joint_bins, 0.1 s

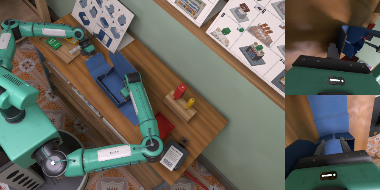R joints 99 34 -101 100 -84 82 -25, 584 -125 77, 0 1 -100, -100 0 0, 51. L joints 61 55 -65 101 109 -64 35, 578 190 30, 1 -70 -72, 0 -72 70, 0. Torso joints 538. Base. Camera 79 -548 1446, 37 25 -89, 75 -65 13

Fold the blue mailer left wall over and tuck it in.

128 128 128 128 128 128 128 124 129 127 130 128 131 127 129 32 128 128 128 128
